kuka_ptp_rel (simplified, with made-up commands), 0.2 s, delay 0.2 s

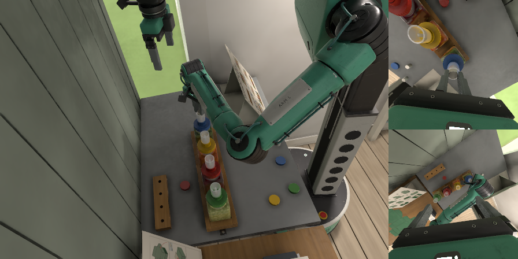R joints 120 -14 -110 56 129 -86 75, 594 187 613, 0 0 -100, -20 -98 0, 110. L joints 51 22 -69 97 54 -97 -65, 535 56 235, 0 1 -100, 75 -66 0, 22. Torso joints 887. Base. Camera 430 874 1062, 11 -65 -75, -99 -2 -13

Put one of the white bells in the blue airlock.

L: PTP_REL {A1 -0.01, A2 -0.03, A3 -0.02, A4 -0.05, A5 -0.02, A6 0.03, A7 -0.01}
L: GRIP(16.1)
